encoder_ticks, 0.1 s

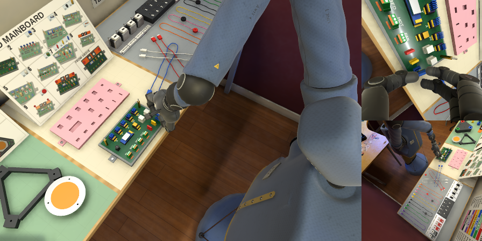R joints 147 13 -124 137 -58 8 -132, 581 -53 784, 42 -14 -90, 82 -38 43, 8, tips 0 -17 159, 15 17 160, -15 8 159. Torso joints 322. Base. Camera 235 357 1618, 27 -44 -85, -83 -56 3
3718,2197,643,3606,1387,2139,542,8,0,-17,159,15,17,160,-15,8,159,322,0,0,2048

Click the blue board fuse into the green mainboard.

3712,2194,641,3609,1388,2130,548,4,0,-15,158,15,14,159,-15,8,160,321,0,0,2048
